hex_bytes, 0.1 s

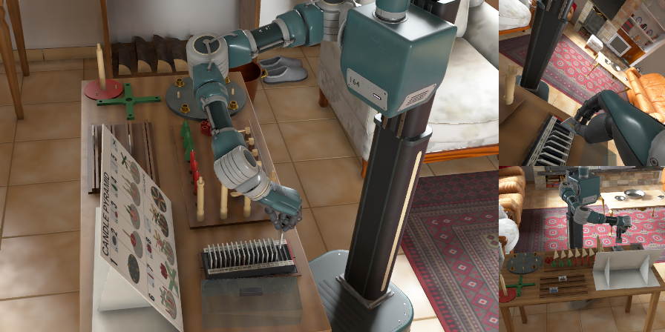R 127 1030 1063, 6 100 1, 99 -6 14, 0, tips 15 39 124, 24 54 125, 6 52 125, -11 43 56, -22 42 51. Base. Camera 1155, 3 63 78, 100 -5 0

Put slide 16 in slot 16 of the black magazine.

7FF7FF813800800800FFF800800800800800800800800800800800800800800800800800800
